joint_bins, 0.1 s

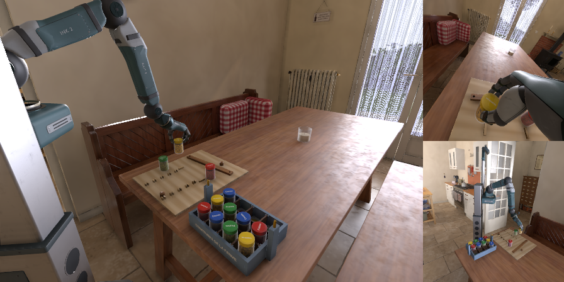R joints 46 58 110 -30 32, 470 -377 896, 33 11 -94, 33 -94 0, 39, tips 15 19 124, 24 74 125, 6 74 125. Torso joints 793. Base. Camera -525 -482 1303, 92 -6 -39, -7 -100 -2

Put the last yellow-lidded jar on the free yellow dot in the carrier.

136 128 126 129 128 66 128 128 128 128 128 128 128 128 128 128 128 128 128
